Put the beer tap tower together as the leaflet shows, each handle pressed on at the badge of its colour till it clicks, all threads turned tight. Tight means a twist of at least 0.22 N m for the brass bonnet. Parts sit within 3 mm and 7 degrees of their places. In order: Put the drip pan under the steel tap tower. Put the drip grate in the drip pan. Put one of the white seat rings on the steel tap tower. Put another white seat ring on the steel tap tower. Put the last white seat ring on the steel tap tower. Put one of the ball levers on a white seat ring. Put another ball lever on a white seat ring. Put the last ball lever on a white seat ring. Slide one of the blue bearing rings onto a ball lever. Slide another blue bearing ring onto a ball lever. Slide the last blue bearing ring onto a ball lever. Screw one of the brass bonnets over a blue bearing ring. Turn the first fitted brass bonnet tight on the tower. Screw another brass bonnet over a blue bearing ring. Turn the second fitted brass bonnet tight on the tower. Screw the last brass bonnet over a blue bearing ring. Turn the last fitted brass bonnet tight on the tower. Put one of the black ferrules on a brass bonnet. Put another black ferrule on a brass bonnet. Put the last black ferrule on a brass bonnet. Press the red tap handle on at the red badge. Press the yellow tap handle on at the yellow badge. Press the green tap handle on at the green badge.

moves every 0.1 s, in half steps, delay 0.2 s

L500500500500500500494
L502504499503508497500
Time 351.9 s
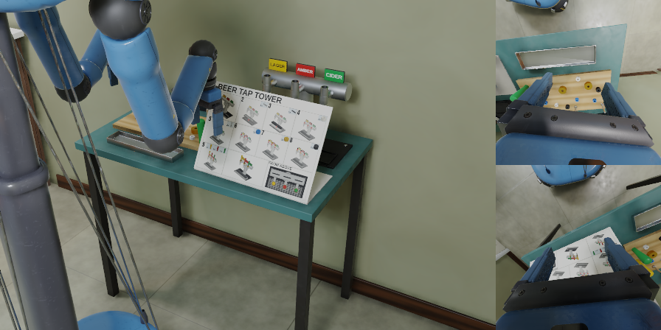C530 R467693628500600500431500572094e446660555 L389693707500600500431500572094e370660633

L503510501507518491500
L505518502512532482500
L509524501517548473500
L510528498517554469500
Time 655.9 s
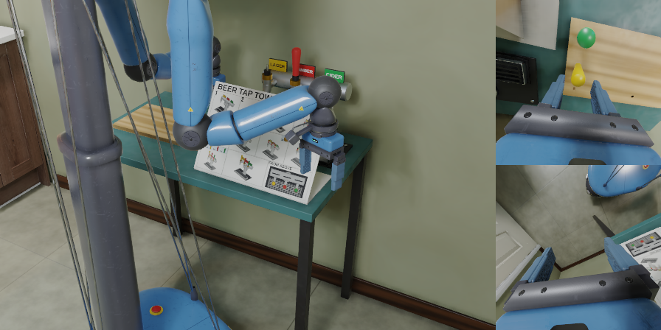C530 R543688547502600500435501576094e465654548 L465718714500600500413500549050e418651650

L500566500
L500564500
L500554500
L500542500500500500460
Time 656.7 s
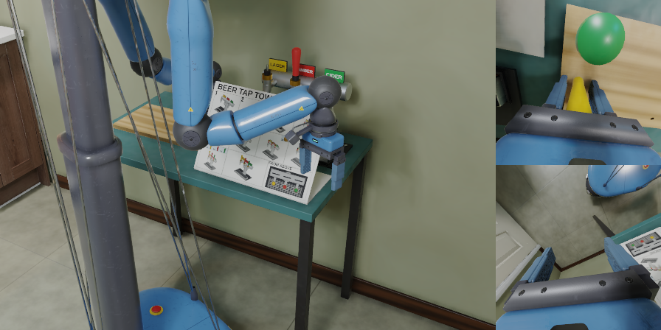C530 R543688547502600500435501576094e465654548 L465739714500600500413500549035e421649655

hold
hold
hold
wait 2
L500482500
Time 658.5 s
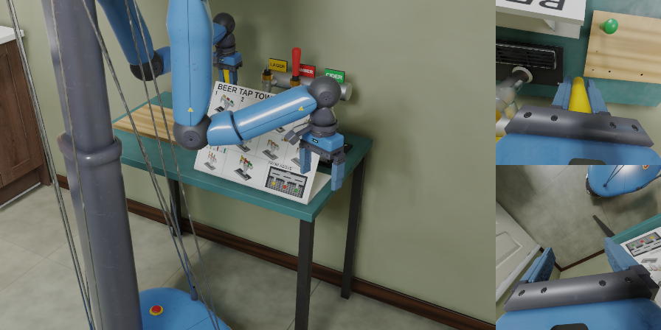C530 R543688547502600500435501576094e465654548 L483692710506599509417500555029e422650650

L577410480504494494500
L576422478502494490500
L573436477499494489500
L562454481496494493500
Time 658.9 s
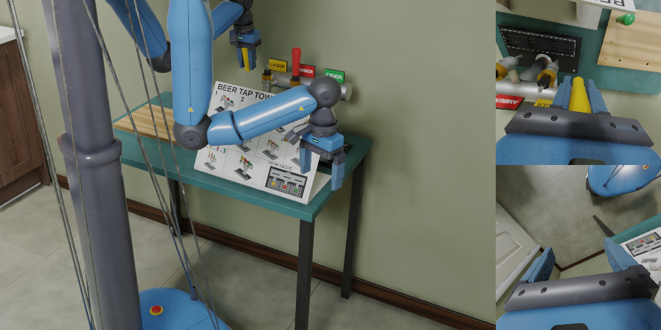C530 R543688547502600500435501576094e465654548 L500672706509599512415501553029e434646654

L546472484495496498500
L530490489492498502500
L519504493493498504500
L510508497
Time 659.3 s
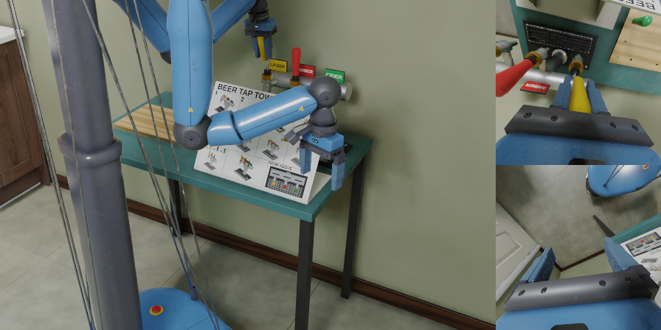C530 R543688547502600500435501576094e465654548 L512663702512599509414506550029e444640657

L502506499498500501500
L500502500
hold
hold
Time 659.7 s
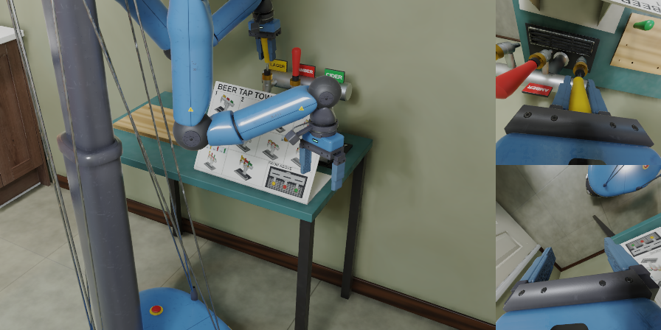C530 R543688547502600500435501576094e465654548 L514665701510599506413506549029e446639658

hold
L498506501497500504500
L498514501496500506500
L500518500495500509500
L499516498496500506500
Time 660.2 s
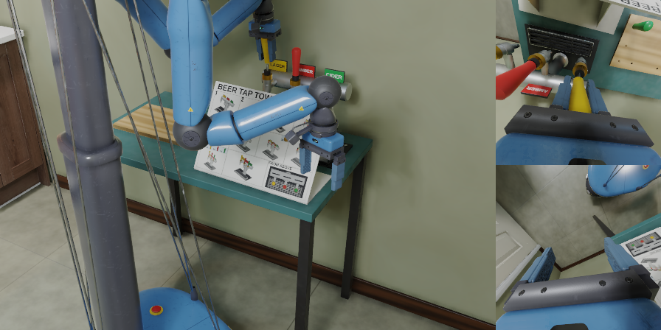C530 R543688547502600500435501576094e465654548 L514666701509599505413505549029e446638658

L499508498497500504500
hold
hold
L500508500497500504500
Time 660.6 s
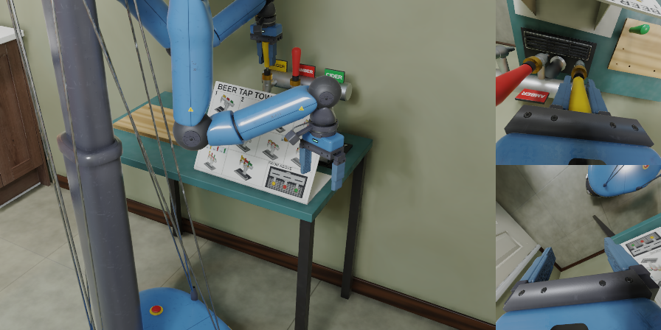C530 R543688547502600500435501576094e465654548 L514669701505600503413503549029e448637659

L500516500495500507500
L500516500496500506500
L500516500
L500514500499500503500
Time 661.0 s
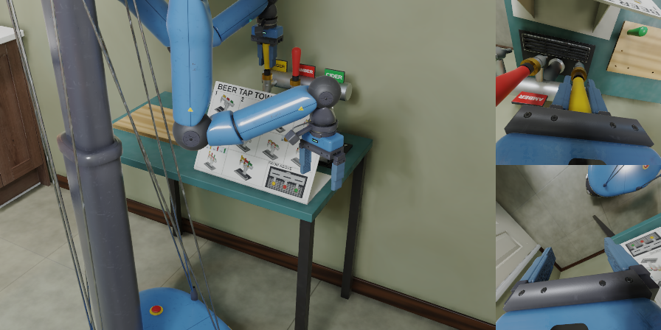C530 R543688547502600500435501576094e465654548 L514671701501600500413501549029e449636660

L499520498
R501500502 L499526498
L499530498
L499536498
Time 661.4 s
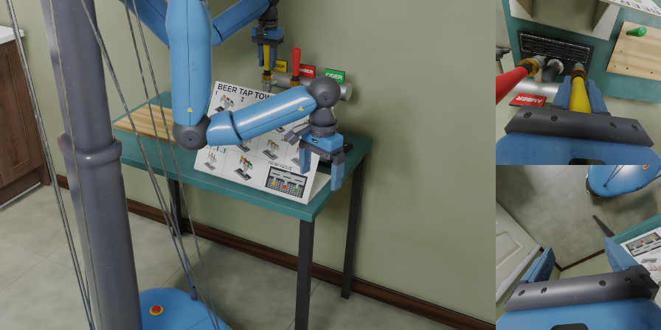C530 R542688546502600500435501576094e465654548 L514671701500600500413500549029e450636660

L499540498
L497534499
L497524499
L497516499
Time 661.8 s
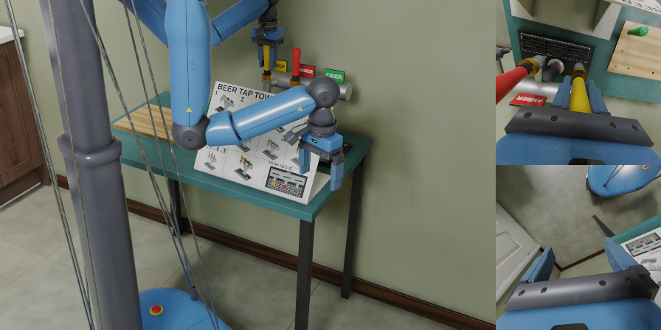C530 R542688546502600500435501576094e465654548 L514672701501600501413501549029e450636660

L497508499
L497498499501500502500
L499492498502500499500
L499490498
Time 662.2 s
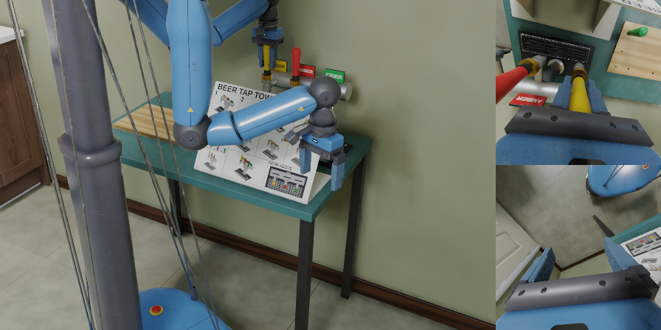C530 R543688547502600500435501576094e465654548 L514672701501600500413501549029e449636660

hold
hold
L499494498501500502500
L499498498499500503521
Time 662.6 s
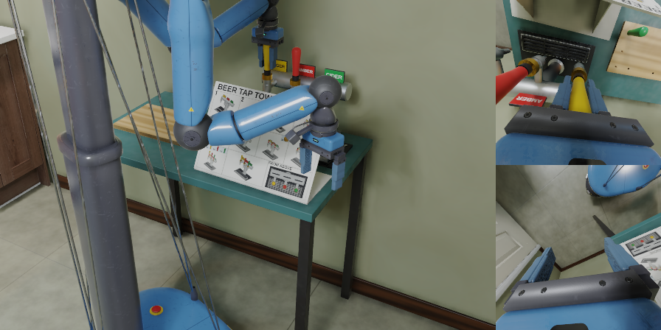C530 R543688547502600500435501576094e466654548 L514672701501600500413501549029e449636660

L499500498
hold
hold
hold
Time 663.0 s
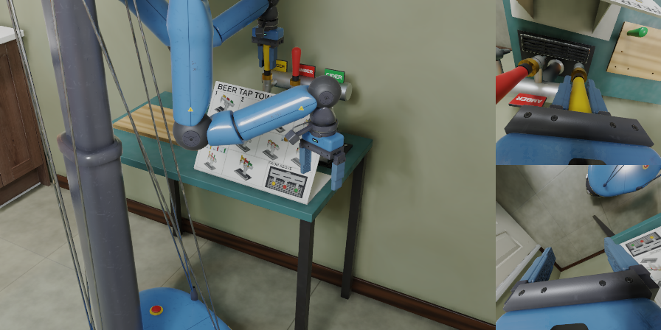C530 R543688547502600500435501576094e466654548 L514672701501600500413501549029e449636660

hold
hold
hold
hold
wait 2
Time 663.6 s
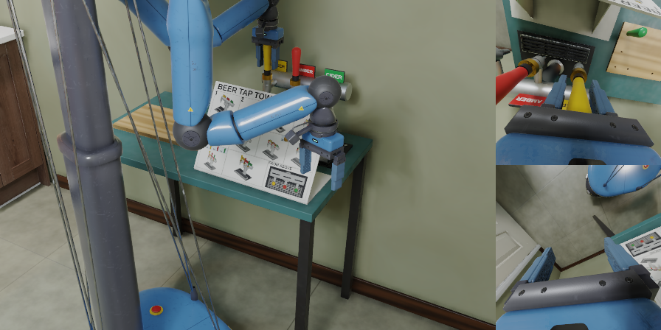C530 R543688547502600500435501576094e465654548 L514672701500600500413500549044e449636660

hold
L495488494508500489500
L488476484513500480500
L478480473513500480500
L468490467511500486500
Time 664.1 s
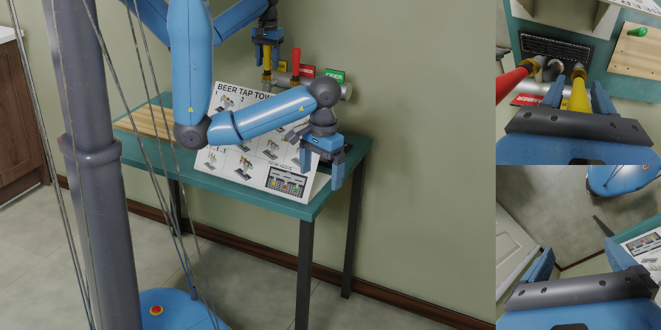C530 R543688547502600500435501576094e466654548 L514671701503600502413502549050e448637659

L450504476508500494500
L435520494504500500500
L419534511503498505500
L405544520503498510500
